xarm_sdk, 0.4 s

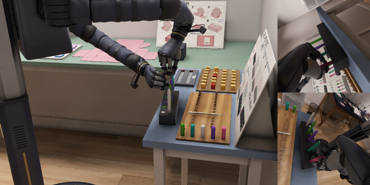R 495 -182 131, 0 0 -100, -95 -32 0, 2, tips 15 37 124, 24 54 125, 6 55 125, -10 40 62, -21 39 56. L 493 -182 67, 72 -64 -26, 67 75 0, 0, tips 15 -37 123, 16 -56 125, 6 -45 63, -10 -43 56, -22 -42 51. Base. Camera -205 -1308 615, 40 83 -39, 89 -45 -5
right.set_servo_cartesian([495.0, -182.4, 130.6, -180.0, 0.1, -71.3])
right.set_gripper_position(18)
right.move_thumb(15.1, 37.2, 124.0)
right.move_index(23.8, 53.8, 125.3)
right.move_middle(5.8, 54.7, 125.3)
right.move_ring(-9.6, 40.1, 61.7)
right.move_little(-20.9, 39.4, 55.9)
left.set_servo_cartesian([492.9, -181.9, 67.0, -179.6, 74.8, 138.6])
left.set_gripper_position(0)
left.move_thumb(15.0, -36.6, 123.4)
left.move_index(16.4, -55.8, 124.7)
left.move_middle(6.3, -44.8, 62.9)
left.move_ring(-9.6, -42.6, 55.9)
left.move_little(-22.0, -42.1, 50.5)
base.move(0.0, 0.0, 0.0)

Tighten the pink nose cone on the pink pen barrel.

right.set_servo_cartesian([494.5, -183.9, 130.5, -180.0, -0.2, -120.8])
right.set_gripper_position(0)
right.move_thumb(16.1, 46.7, 121.5)
right.move_index(22.8, 49.3, 123.8)
right.move_middle(5.6, 50.5, 123.4)
right.move_ring(-9.6, 40.1, 58.7)
right.move_little(-21.0, 40.4, 53.3)
left.set_servo_cartesian([492.9, -181.9, 66.8, -179.8, 74.8, 138.4])
left.set_gripper_position(1)
left.move_thumb(18.6, -56.7, 115.3)
left.move_index(19.9, -35.5, 115.9)
left.move_ring(-9.7, -42.8, 55.9)
left.move_little(-21.7, -42.2, 50.4)
